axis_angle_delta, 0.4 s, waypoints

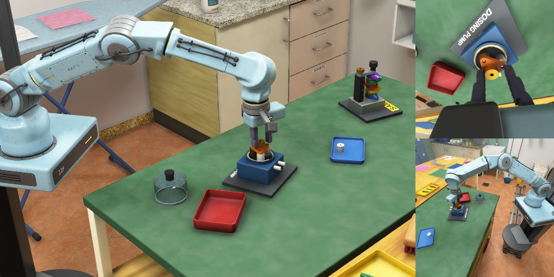R 738 -16 112, 0 0 -100, 68 74 0, 32. Base. Camera 1046 -1432 920, -26 84 -48, 96 27 -5

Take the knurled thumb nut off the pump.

position: -0.6 0.2 0.0; rotation: 0.00 0.00 -1.00 19.0
